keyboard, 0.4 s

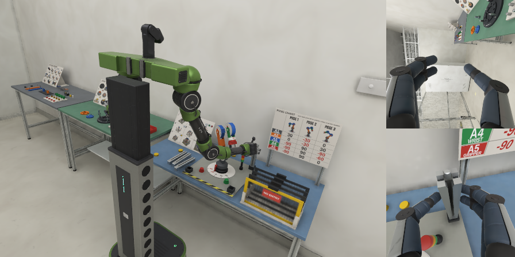R 531 872 1583, 62 49 61, 71 -2 -70, 33, tips 0 -26 145, 12 23 146, -12 24 146. L -661 666 1775, -65 7 76, 5 100 -6, 49, tips 0 34 146, 12 -33 146, -12 -32 146. Base. Camera 1842, 3 41 91, 100 -6 0

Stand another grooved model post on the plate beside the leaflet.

R> a23 r18 s33 i1 e1 z9 thumb 0 -4 0 index 0 4 0 middle 0 4 0 L> x1
